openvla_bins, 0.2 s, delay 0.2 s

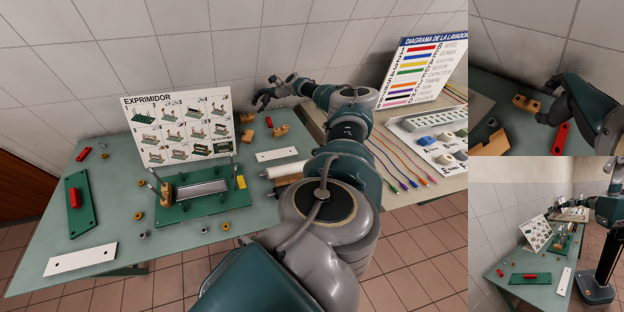R 121 -261 828, -48 63 61, -28 -77 57, 52, tips 15 13 124, 24 80 125, 6 80 125, -10 40 66, -21 39 60. Base. Head -44 53. Camera 603, 0 -59 -80

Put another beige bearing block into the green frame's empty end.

128 129 129 128 128 128 139 128 128 128 128 128 128 128 128 128 128 128 128 128 128 128 128 128 128 128 128
